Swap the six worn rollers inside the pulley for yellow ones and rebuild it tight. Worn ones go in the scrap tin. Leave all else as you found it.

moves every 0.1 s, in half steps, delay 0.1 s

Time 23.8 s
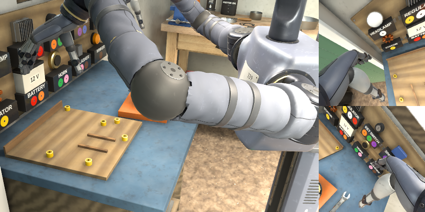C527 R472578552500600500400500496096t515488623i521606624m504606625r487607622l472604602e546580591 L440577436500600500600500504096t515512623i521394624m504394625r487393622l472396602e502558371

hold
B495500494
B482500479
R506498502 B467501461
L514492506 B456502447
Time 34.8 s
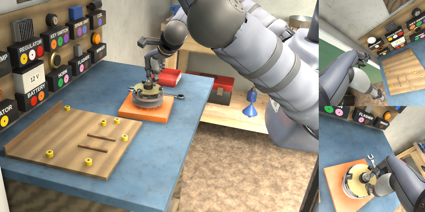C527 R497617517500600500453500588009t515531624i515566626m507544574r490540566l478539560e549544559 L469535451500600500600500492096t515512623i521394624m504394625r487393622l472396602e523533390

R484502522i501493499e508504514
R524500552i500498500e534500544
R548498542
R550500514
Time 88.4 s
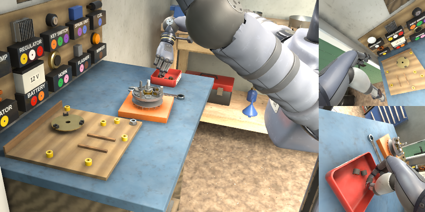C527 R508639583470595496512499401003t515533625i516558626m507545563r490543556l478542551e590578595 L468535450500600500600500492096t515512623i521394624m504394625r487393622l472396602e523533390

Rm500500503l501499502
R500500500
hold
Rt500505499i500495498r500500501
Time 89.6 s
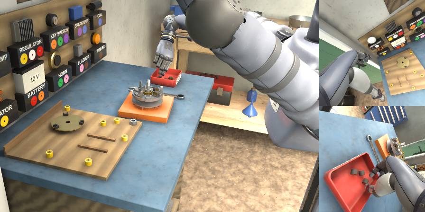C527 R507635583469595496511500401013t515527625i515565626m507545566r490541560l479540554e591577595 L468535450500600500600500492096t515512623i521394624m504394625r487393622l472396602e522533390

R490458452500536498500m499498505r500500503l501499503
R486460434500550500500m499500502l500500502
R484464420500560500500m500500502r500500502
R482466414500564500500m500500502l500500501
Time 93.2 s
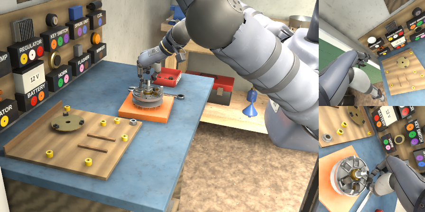C527 R494620526496595530401500487003t515533624i516558625m507544566r491541558l479540553e564561582 L468535450500600500600500492096t515512623i521394624m504394625r487393622l472396602e523533390

R518484556500526500500m499500500r499501501
R528500582500536500500m500500501l500500501
R534512598500544498500e550514530
R538520606500548498500e554518530
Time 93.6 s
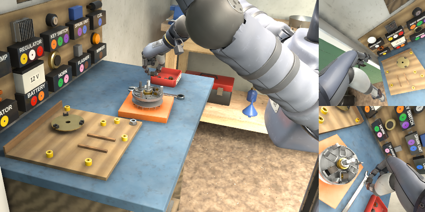C527 R499617540502595530400500509003t515533624i516558625m506544566r490542559l478541553e571561585 L468535450500600500600500492096t515512623i521394624m504394625r487393622l472396602e522533390

R540524608500548500500t501506499i501493498e558518528
R540530610500548500500t501507499i501492498
R538532610502548500500t501508498m500500499r500501499l500500499
R540536608502548498500t501510497i502491497m500501498r500501498l500501498
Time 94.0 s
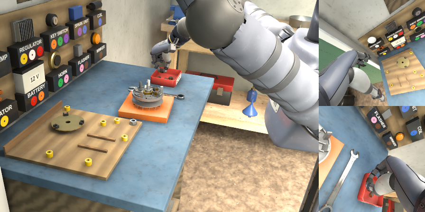C527 R508623563513596526410500543003t515533625i516558626m507544566r490542559l478541553e584566592 L468535450500600500600500492096t515512623i521394624m504394625r487393622l472396602e522533390

R538538606502548498500t501511496i502489496r500501498
R534540596502544500500t501509497i502490496m500500498
R530540582500538500500t501508498i501492497r500500499
R524540566500528500500t501507498i501494498e520508504
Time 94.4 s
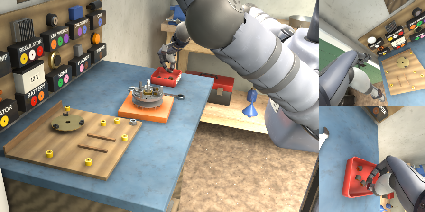C527 R516631584522595521429500571003t515533624i516557625m507545564r490543557l478542551e593572595 L468535450500600500600500492096t515512623i521394624m504394625r487393622l472396602e522533390

R518540548502520500500t501505499i500496499m500500501r500500501
R508534524502512500500m500500502l501499501
R504530508m500500503r500499502l501499502
R500516500
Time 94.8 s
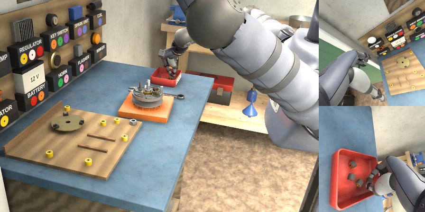C527 R519639593524595518439500580003t515533624i516558626m507545565r490543557l478541552e596574595 L468535450500600500600500492096t515512623i521394624m504394625r487393622l472396602e523533390

hold
hold
Rt500506498i501493498
Rt501505498i501494498
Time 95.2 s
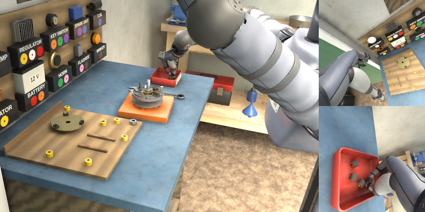C527 R519641593524595518439500579003t515533624i516558626m507545566r490542559l479541553e595574595 L468535450500600500600500492096t515512623i521394624m504394625r487393622l472396602e523533390

Rt500502500i500498500
R500500500500498500500t500499500i500501500
Rt501498500i500502500
R500496500500502500500t501496500i500503500
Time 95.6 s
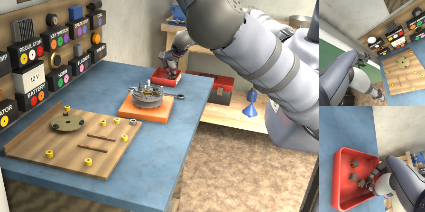C527 R519641593524595519439500579005t515532624i516559626m507545566r490542559l479541553e595574595 L468535450500600500600500492096t515512623i521394624m504394625r487393622l472396602e522533390

R498482498t500496500i499505500
R496464492t499495500i499508500m500500502r500499503l500500502
R492456468t500497500m500501503r500498503l500500503
R486454444t500498500m500500502r500498504
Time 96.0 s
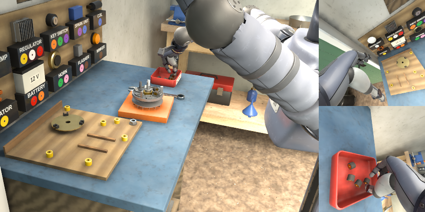C527 R519637592524595518440500580012t515528624i515564626m507545567r490541559l478541554e595574595 L468535450500600500600500492096t515512623i521394624m504394625r487393622l472396602e522533390

R478454418i500501500m499500502r500499503
R472456400m499500502l500500502e426466476
R470460390r500500502e416462468
R470464388m500500502e414460460
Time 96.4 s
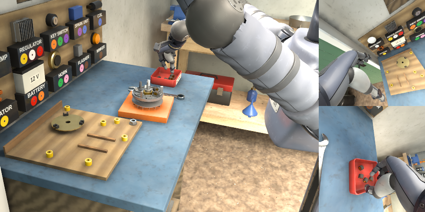C527 R514626573524595518439500580015t515526624i515568626m506545570r490539564l478541557e584569592 L468535450500600500600500492096t515512623i521394624m504394625r487393622l472396602e522533390

R470468388m500500502r500501502l501498502
R470470388e412462442
R470474388m500500501l500499501e416444428
R468478388m500499501e422438418
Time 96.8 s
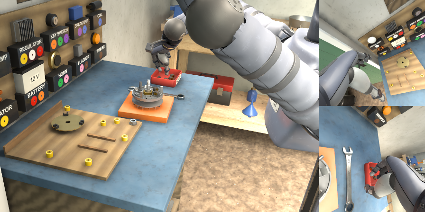C527 R507620549524595519439500580016t515526624i515568626m506545572r490540566l479539559e565560582 L468535450500600500600500492096t515512623i521394624m504394625r487393622l472396602e522533390

R470484392e430444412
R474494402m500499501e440458416
R482506426m500500501e456480436
R488514454m500500501
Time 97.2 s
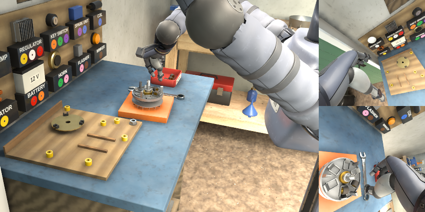C527 R502617529525595519440500580015t515526624i515568626m506544573r490540566l478539559e550549564 L468535450500600500600500492096t515512623i521394624m504394625r487393622l472396602e522533390

R494512480
R498504494
hold
hold
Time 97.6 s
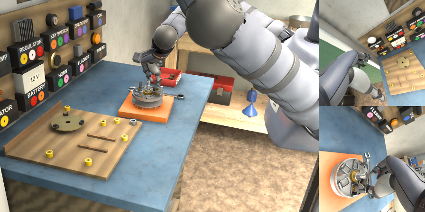C527 R500619523525595518440500580015t515526624i515568626m506544574r490540566l478539559e546549558 L468535450500600500600500492096t515512623i521394624m504394625r487393622l472396602e523533390

R502522498t500504500i500495500
R502540498500502500500i500494500
R502536498t500504500i500493500
R502520500500502500500t500504500i501493500
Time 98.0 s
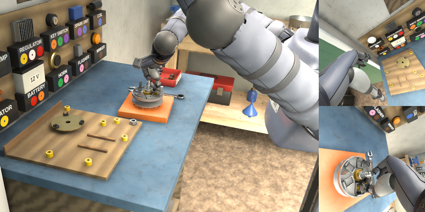C527 R500624522525595518440500580009t515529624i515564626m506544574r490540566l478539559e544551558 L468535450500600500600500492096t515512623i521394624m504394625r487393622l472396602e523533390

Ri501493500
Rt500504500i500497499
Rt500502499i501495498
Rt500506498i501492497m500500498r500500498l501500499
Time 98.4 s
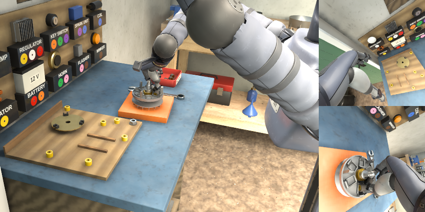C527 R501626522525595518441500580005t515532624i516559626m506544574r490540566l478539559e544553558 L468535450500600500600500492096t515512623i521394624m504394625r487393622l472396602e522533390

Rm500500497r500500497l501500497
Rt501506498m500500497r500500497
Rt501507498i501492497m500500497r500500497l500500497
R502498500t501508498i501491497m500500497r500500497
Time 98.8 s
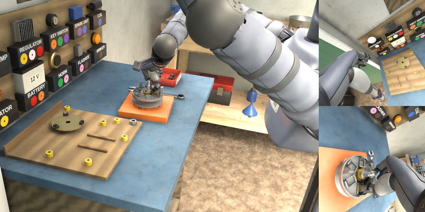C527 R501626522525595518441500580003t515533624i516558625m506544572r490540563l479539557e544553558 L468535450500600500600500492096t515512623i521394624m504394625r487393622l472396602e522533390

R500486500t501505499i501494498m500500497r500500497l500501498
R500472504t501503499i501495499m500500497r500501498l500501498
R504466518t501504499i501496499
R508470536r500501499
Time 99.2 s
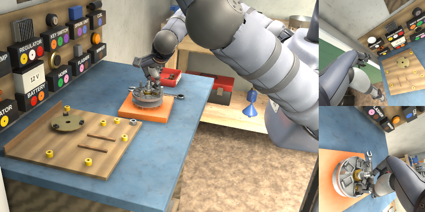C527 R500623523525595518441500580003t515532624i516557625m506544568r490540560l479540554e545551558 L468535450500600500600500492096t515512623i521394624m504394625r487393622l472396602e523533390

R512480568e544488548
R516494596e560496566
R520504614e572510576
R522514622t500505499i500495499e578522576
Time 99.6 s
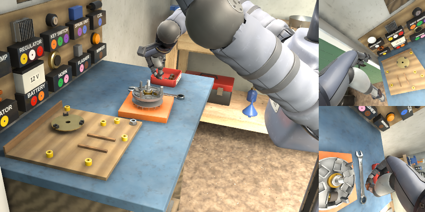C527 R504619539525595518441500580004t515532624i516557625m506544567r490541559l478540554e554549568 L468535450500600500600500492096t515512623i521394624m504394625r487393622l472396602e522533390

R524520626t500507498i500494498m500500499e582528572
R522524624t501508498i501493498m500500498r499501499l500501499e582532564
R522530622t501509498i501492497m500500498r499501498e578538554
R522536618t502510498i502491497m500501498l500501498e576554550
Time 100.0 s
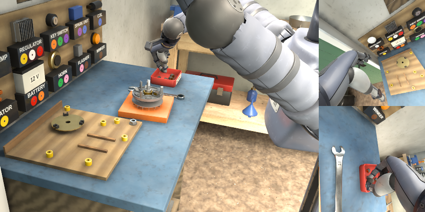C527 R508623566525595518441501580003t515532624i516557625m506544566r490542559l478541553e571555584 L468535450500600500600500492096t515512623i521394624m504394625r487393622l472396602e522533390

R520542610t502510497i502490496m500501498r500501498e570558542
R518546598e556558530
R512546576t501510497m500500499
R510546554
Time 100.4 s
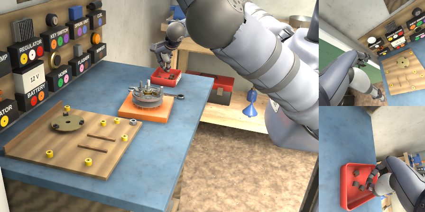C527 R513633588525595518441501581003t516533624i517557625m506545563r490543557l478542551e586567592 L468535450500600500600500492096t515512623i521394624m504394625r487393622l472396602e522533390

R506538530
R502530514t501507498i501493498
R502516504t500504499i500496499m500500501
Rm500499502r500500501l501499501
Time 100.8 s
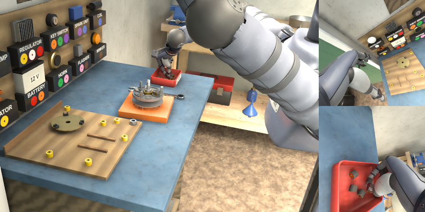C527 R514640594525595518441501580003t516533624i516557625m506545563r490543556l478542551e589571594 L468535450500600500600500492096t515512623i521394624m504394625r487393622l472396602e522533390

R500500498r500499502l501499502
Rt501504499m500499502
R500500500
hold
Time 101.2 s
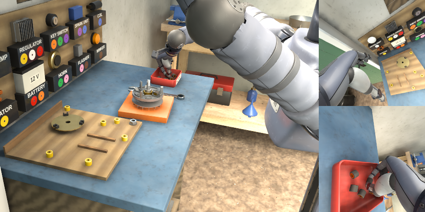C527 R514641594525595518441500580003t515532624i516558626m507544566r490542558l479541553e589571594 L468535450500600500600500492096t515512623i521394624m504394625r487393622l472396602e522533390

hold
hold
R500500500500498500500t500502499i500498499
Rt499500500i500499500
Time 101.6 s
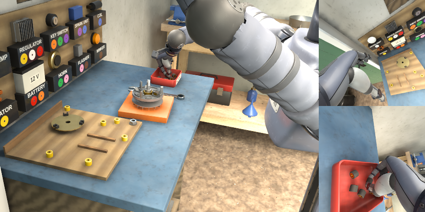C527 R514641594525595518441500580003t516532624i516558625m507544566r490542559l479541553e589571594 L468535450500600500600500492096t515512623i521394624m504394625r487393622l472396602e522533390

Rt500499500i500502500
R500494498500502500500t500497500i499503500
R500478492500504500500t500496500i499504500
R496460482500508500500t500494500i499508500m500500502r500500502l500500502
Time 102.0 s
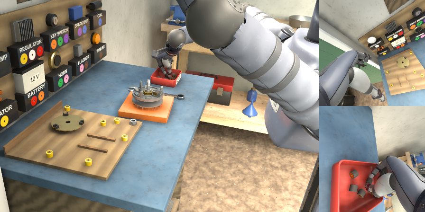C527 R514640594525595518441500581007t515530624i516560625m507544566r490542559l479541553e589571594 L468535450500600500600500492096t515512623i521394624m504394625r487393622l472396602e522533390

R492446458500518500500t500497500r500500503l500500503
R488442430500526498500i500505500m500500502r500500503l500500503
R484446408500534498500m500500502
R482452396500540500500m500500502r500500502l500500502
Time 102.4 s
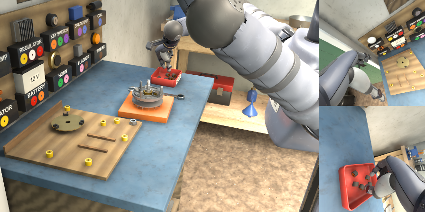C527 R512630586527595515450500587014t515526624i515567625m507544568r490542561l478541556e583567592 L468535450500600500600500492096t515512623i521394624m504394625r487393622l472396602e522533390

R482458390500542500500m500500502r500500502e408460446
R482462388500542498500m500500502r500500502e408440430
R482466388500544498500m500500502l500499501e414424414
R482470388500544498500m500500502r500499501e422428404
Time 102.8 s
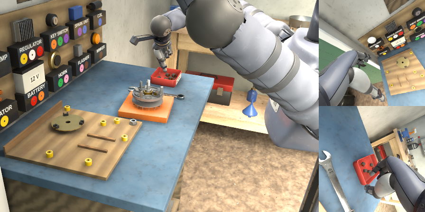C527 R509621563530595506478500598015t515526624i515568626m507544571r490542564l478540558e564558581 L468535450500600500600500492096t515512623i521394624m504394625r487393622l472396602e522533390

R482474388500544500500m499500502r500499501e430446404
R484478388500544500500m499500502r500499501l501500501e438458404
R484484390498544500500m500500502r500499501e444476408
R484490392498542498500l501500501e450486410
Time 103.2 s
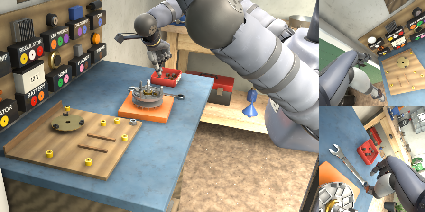C527 R504615535530595496515500599015t515526624i515568626m506543573r490540565l478540559e549546560 L468535450500600500600500492096t515512623i521394624m504394625r487393622l472396602e522533390

R488500406498536498500e460492420
R490510426500528500500e470502440
R494522458500518500500e480514468
R498530484498508500500e488516488
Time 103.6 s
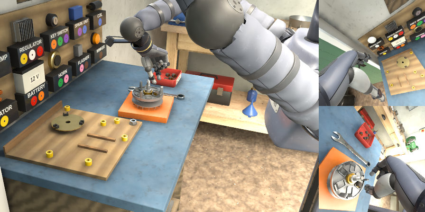C527 R501615516529595489538499592015t515526624i515568626m507543574r490540566l479539560e540544543 L468535450500600500600500492096t515512623i521394624m504394625r487393622l472396602e522533390

R500522498e494510500
hold
hold
hold
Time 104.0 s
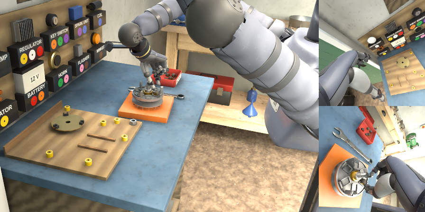C527 R501619515529595487540500592015t515526624i515568626m507543574r490540566l479539560e538546542 L468535450500600500600500492096t515512623i521394624m504394625r487393622l472396602e522533390

R500520498500504500500t500503501i500495500
R500538498500508502500t500504501i500494500
R502536498t500504500i500494500
R502520500500502500500t500506500i501494500
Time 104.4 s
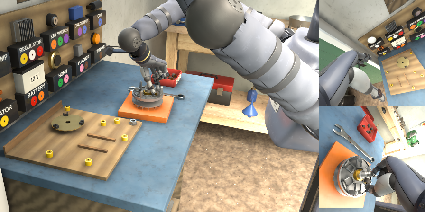C527 R501624515528595486543500590010t515529625i515563626m507543574r490540566l479539560e537548542 L468535450500600500600500492096t515512623i521394624m504394625r487393622l472396602e522533390

Rt500506500i501494500
R502500498t500505500i501494500
R502500498t500503499i500496499
Rt501507497i501492497m500500498r500501498l500500498
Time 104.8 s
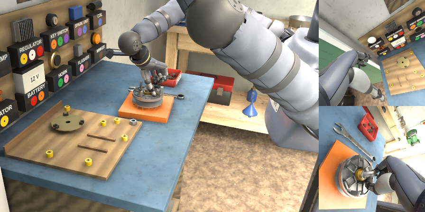C527 R502625515528595486544500590003t515533625i516559627m506544574r490540566l479539560e536550542 L468535450500600500600500492096t515512623i521394624m504394625r487393622l472396602e522533390

Rt501508497i501492496m500500497r500500497
Rt501511497i502489497m500500497r500500497l500500497
Rt500508498i501492498m500500497r500500497
R500498500t500506499i501493499m500500497r500500497l501500498
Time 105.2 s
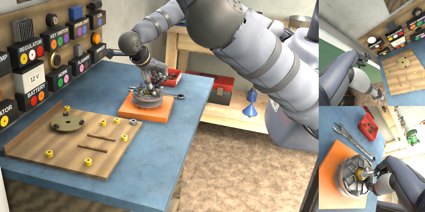C527 R502626515528595486544500590002t515534624i516558625m507544572r490540563l479540557e536550542 L468535450500600500600500492096t515512623i521394624m504394625r487393622l472396602e522533390

R500486500i501493498m500500497l500501498
R500470500m500500497r500501498
R502452506t501507498l500501499
R502444516500498500500
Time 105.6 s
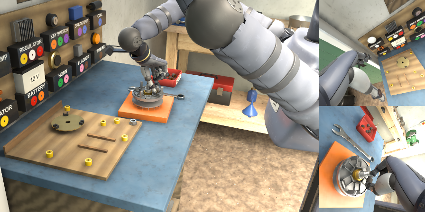C527 R502623515528595486544500590003t515533625i516558626m507544568r490540560l478540555e537548542 L468535450500600500600500492096t515512623i521394624m504394625r487393622l472396602e522533390

R506454546500490500500
R508472578500484500500e536476546
R510490604500480500500e542484560
R512506616500478500500e544494568
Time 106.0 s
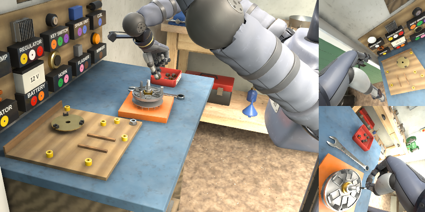C527 R503613527529595488536501593002t515533625i516558626m507544567r490541560l479541554e543543548 L468535450500600500600500492096t515512623i521394624m504394625r487393622l472396602e522533390

R514518620500476500500t501508498
R514524618502476500500t501509498i501492498m500500499r500501499l500500499
R512532616502476500500t501510497i501491497m500501498r500501498l500500498
R512538616502476500500t502511497i502489496m500501498e548518558
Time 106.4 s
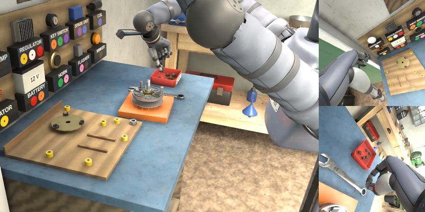C527 R506616550530595493521501598002t515534625i516558626m507544567r490541559l478541554e553543563 L468535450500600500600500492096t515512623i521394624m504394625r487393622l472396602e522533390

R512544614500478500500t502512497i502488496m500501498r499501498l500501498e548534562
R512546610500478502500t502513496i502487495m500500498e550554568
R512550600502480502500r500501498e544562560
R510552586502482500500e538562548
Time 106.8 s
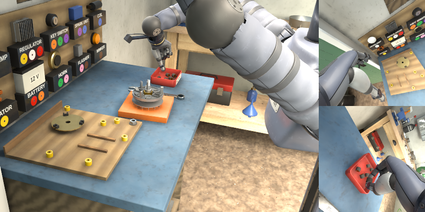C527 R508625574531595498505501600002t515534625i516558626m507545564r490543557l478542552e563551577 L468535450500600500600500492096t515512623i521394624m504394625r487393622l472396602e522533390

R506552566502486500500m500500499e528554534
R504548546502490502500e518548524
R502538526e510534514
R502528512500498502500t501509497i501491497
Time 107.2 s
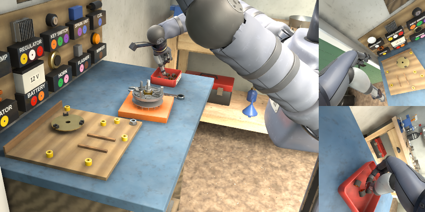C527 R510637590531595502493500600002t515534625i516558626m507545563r490543556l478542551e570563585 L468535450500600500600500492096t515512623i521394624m504394625r487393622l472396602e522533390

R500516504t501506498i501494498m500500501r500500501
Rm500499502r500499502l501499501
Rm500499503r500499502l501499502
Rr500499502
